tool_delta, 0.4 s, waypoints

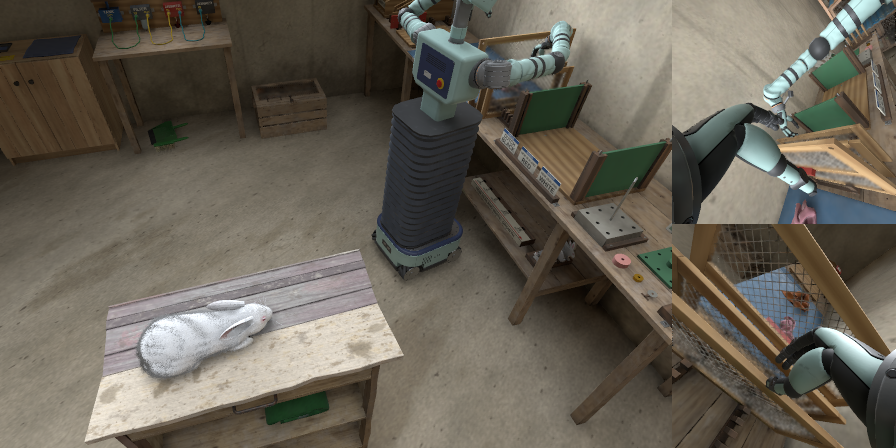R 1014 956 2111, 3 100 -8, -26 8 96, 22, tips 13 21 104, 18 57 106, 4 56 105. L 710 777 2228, 28 94 -19, -79 34 51, 81, tips 13 10 103, 18 -89 104, 3 -89 105. Base. Camera 1241, 0 71 71, 100 0 0

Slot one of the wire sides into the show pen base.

R501500604496500500501t500500500i500500500m500500500 L499501500 B500500500
